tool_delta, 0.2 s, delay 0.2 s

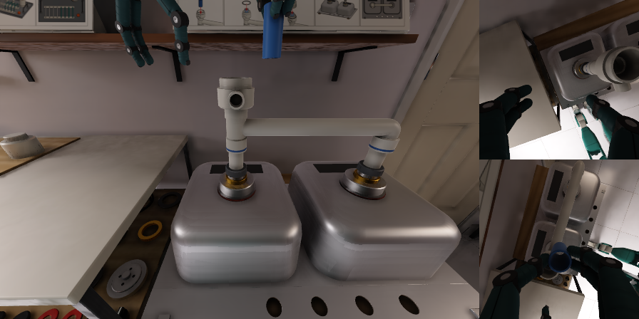R 57 -86 356, 20 98 6, 35 -2 -94, 24, tips 0 -21 145, 12 19 146, -12 21 146. L -147 -19 361, 6 99 15, 92 1 -39, 83, tips 0 50 145, 12 -50 147, -12 -50 147. Base. Head 0 30. Camera 268, 0 50 87, 100 0 0

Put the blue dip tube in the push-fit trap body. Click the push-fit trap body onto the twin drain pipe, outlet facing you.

R425468491499500500485t500516494i500488495m500489497 L469431491499484500501t500501500i500500500m500499500 B500500500
